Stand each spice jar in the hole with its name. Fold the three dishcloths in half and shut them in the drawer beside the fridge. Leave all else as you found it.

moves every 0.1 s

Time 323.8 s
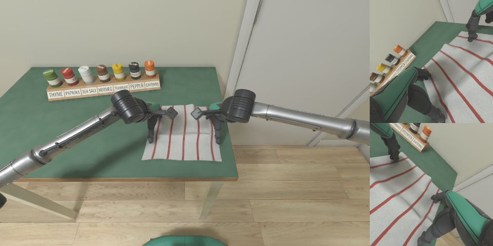C551 R524620342501600495484505599096t515488623i524605625m507601626r490540566l479539560e601557277 L471622341499600496487496401096t515512623i521395624m504397626r488393622l472396602e401578266 E500544

R502503507m498510500 L499502508m499491499
R502503506m499510499 L499502507m499491499
R502503505m499510499 L500501506
Lm500496499
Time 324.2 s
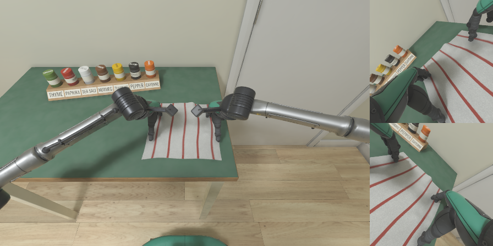C551 R524620343501600495485505599096t515488623i524605625m506605626r490540566l479539560e601557278 L471622343499600496487496401096t515512623i521395624m503390625r488393622l472396602e402578267 E500544

R502502502m499509499 Lm500498499
Rm499508498 Lm500499499
Lm501500500
R501502501m500503499 L500501501m500501500
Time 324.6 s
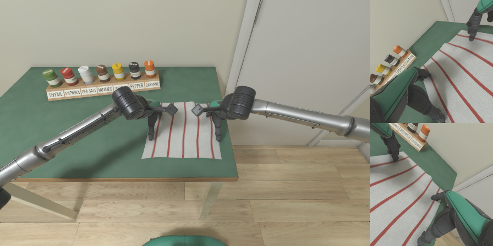C551 R524620344501600495485505599096t515488623i524605625m506611625r490540566l479539560e601557278 L471622343499600496487496401096t515512623i521395624m503390624r488393622l472396602e402578267 E500544

R501500501m500501500 L500499501
R501498501 L500496501m500502501
R500495501m500499500 L500493500m500502501
R500494500m500497500 L500493500m500503501
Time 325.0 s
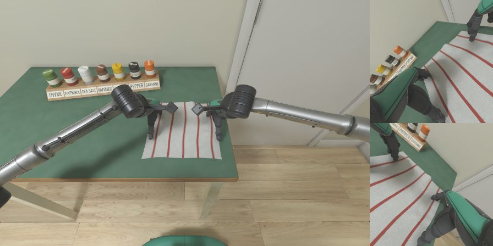C551 R524619344501600494485506599096t515488623i524605625m506611625r490540566l479539560e601557277 L471620343499600495487495401096t515512623i521395624m504391625r488393622l472396602e402577267 E500544

R500495499m501496501 L500495500
Rm501496501
hold
hold
